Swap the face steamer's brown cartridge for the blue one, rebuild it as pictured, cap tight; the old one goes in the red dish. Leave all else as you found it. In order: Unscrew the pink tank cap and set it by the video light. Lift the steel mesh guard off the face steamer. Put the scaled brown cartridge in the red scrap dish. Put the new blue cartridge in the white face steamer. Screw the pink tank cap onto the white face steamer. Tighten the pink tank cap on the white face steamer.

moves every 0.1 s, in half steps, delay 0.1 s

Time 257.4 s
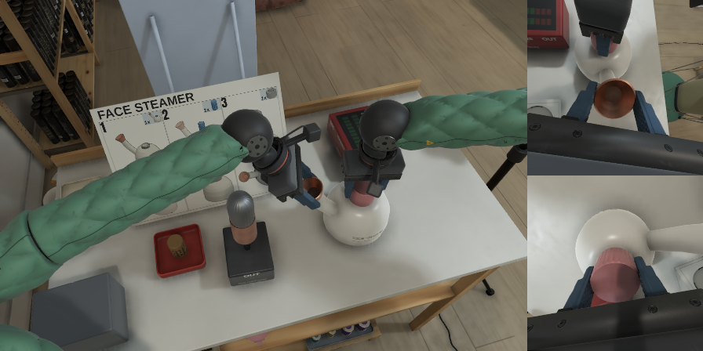C555 R548676364500600500400500506055e665587329 L520661355557582500502499400051e387628282

R505498502500606500500
R505498502500608500500e459450472
R507498501500602500500
R506498499499584498500 L502498499
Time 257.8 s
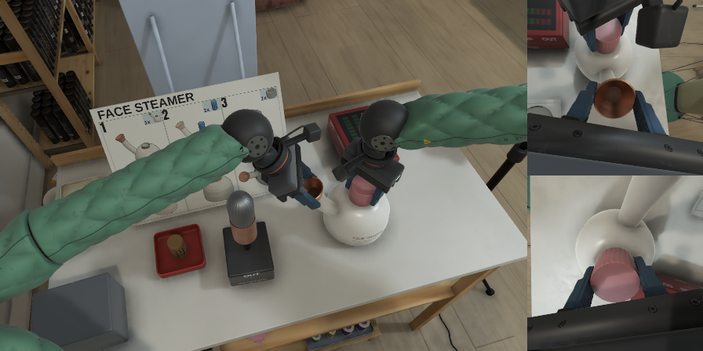C555 R547676364499600500434500575055e659575322 L520661355557582500502499400051e387628282

R506498499499564498500
R506498499500542500500
hold
hold
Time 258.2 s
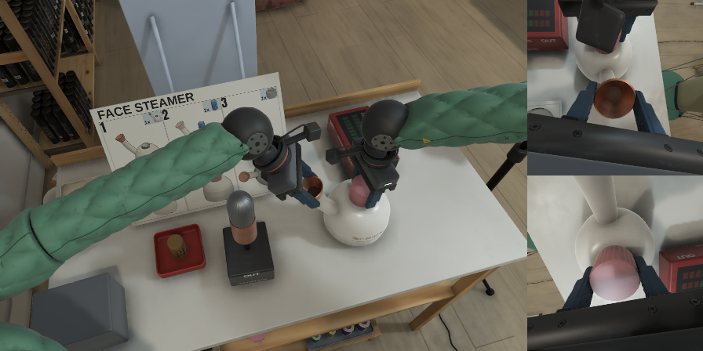C555 R548676364499600500470500596057e655569317 L520661355557582499499500400051e387628282

R500496500500510500517 L503498497500494500525
hold
R501498497
hold
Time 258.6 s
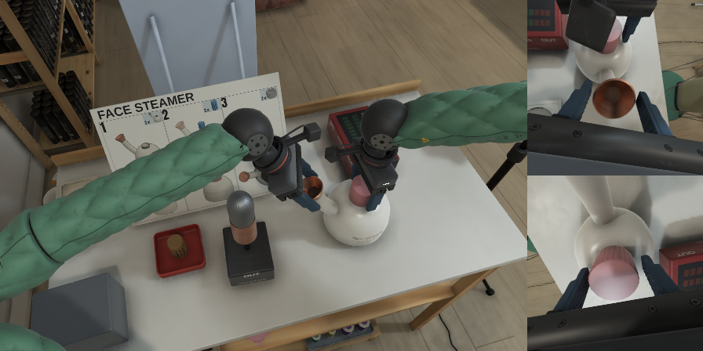C555 R548676364500600500474500597073e654568317 L520662355558582500500500400075e387628282

R503494497 L502494499
R502480499 L495486498
R502460499 L488474497
R501432497 L474456496
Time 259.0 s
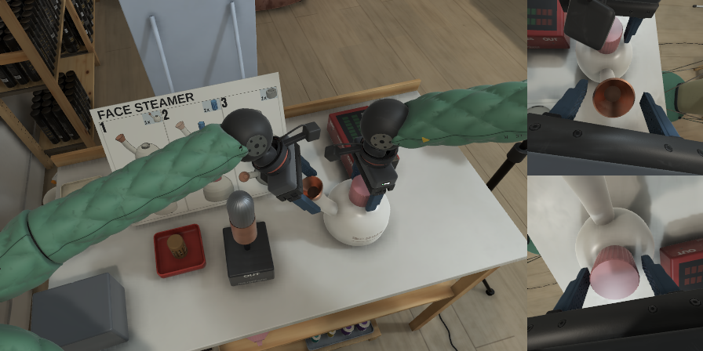C555 R548675364500600500476500597073e654568316 L520661355558582501502499400076e387628281

R503410497 L465442496
R503400497 L461436496
R504402498 L462440498e494492483
R502420499 L470452501
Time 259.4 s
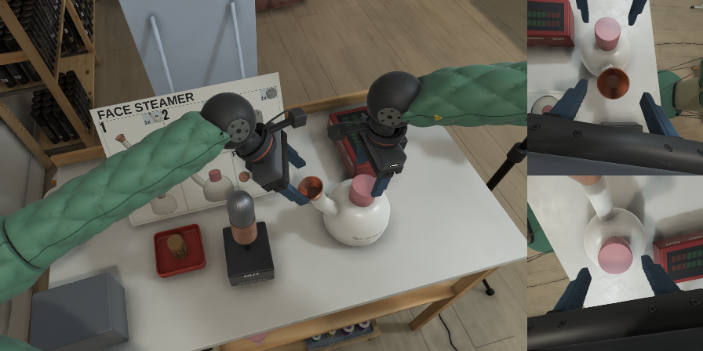C555 R548658364500600500476500597073e657564310 L513650355558582501502500400076e385627277

R502446499 L479466498
R502474499 L491482500
R502490499
hold
